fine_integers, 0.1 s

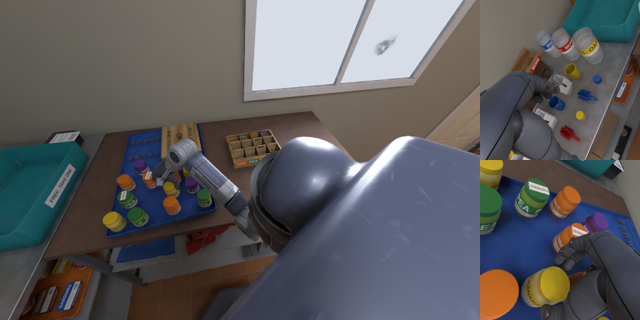R 540 -239 79, 0 0 -100, 96 27 0, 56, tips 15 11 125, 23 82 125, 6 82 125, -10 40 66, -22 39 60. L 429 356 346, 0 0 -100, -99 -15 0, 96, tips 15 12 123, 21 -106 124, 4 -106 125, -13 -107 122, -28 -104 102. Base. Head -56 47. Camera 78 -65 662, 38 -56 -73, -83 -56 0
53970,-23919,7867,-19016,-24973,61,5601,1490,1122,12450,2338,8222,12509,600,8225,12527,-1006,4007,6605,-2161,3858,5991,42922,35588,34619,23771,-20521,-4,9600,1505,1199,12309,2111,-10567,12423,400,-10620,12530,-1255,-10690,12154,-2815,-10437,10222,0,0,0,-9750,8236

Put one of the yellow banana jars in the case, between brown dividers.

53940,-23860,7653,-19024,-24973,58,5598,1495,1131,12452,2335,8239,12510,596,8230,12524,-1012,4009,6590,-2122,3909,5950,42928,35599,34611,23767,-20518,-23,9600,1505,1199,12309,2111,-10567,12423,400,-10620,12530,-1255,-10690,12154,-2815,-10437,10222,9,5,-1,-9750,8236
